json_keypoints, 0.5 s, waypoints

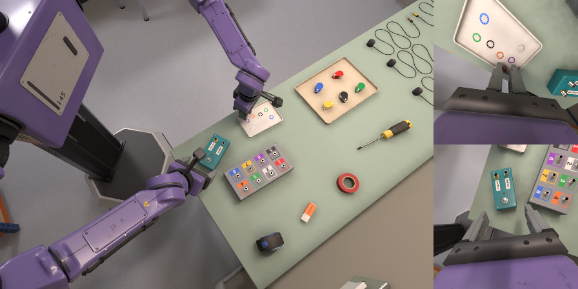R 482 -120 84, 18 55 -82, 95 -31 0, 78. L 584 113 29, 0 0 -100, -39 -92 0, 18. Camera 580 -318 820, -8 35 -93, 98 19 -1
{"right": {"points": [459.7, -185.8, 182.1, 435.3, -104.6, 84.1, 528.3, -135.4, 84.4]}, "left": {"points": [584.5, 112.8, 149.2, 576.8, 95.8, 29.2, 591.8, 130.7, 29.3]}}

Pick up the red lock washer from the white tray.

{"left": {"points": [586.4, 111.6, 146.5, 572.1, 98.9, 26.5, 601.0, 123.6, 26.5]}}
